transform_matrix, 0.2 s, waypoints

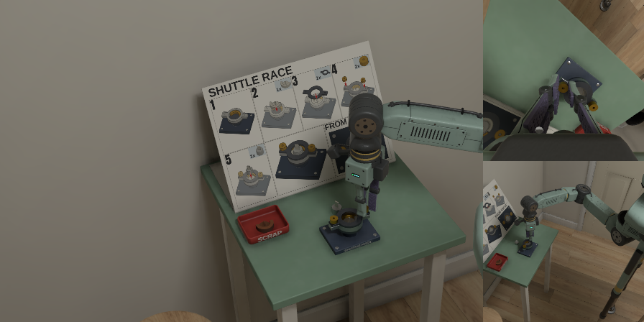R 675 251 78, 0 0 -100, -80 59 0, 15. Base. Camera -592 478 1304, 77 2 -64, -5 -99 -9
matrix: -0.595 -0.804 0.001 0.675 -0.804 0.595 0.002 0.251 -0.002 0.000 -1.000 0.078; gripper: 0.015
base: 0.000 0.000 0.000

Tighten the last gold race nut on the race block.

matrix: -0.861 -0.508 0.002 0.675 -0.508 0.862 0.001 0.252 -0.002 0.000 -1.000 0.078; gripper: 0.008
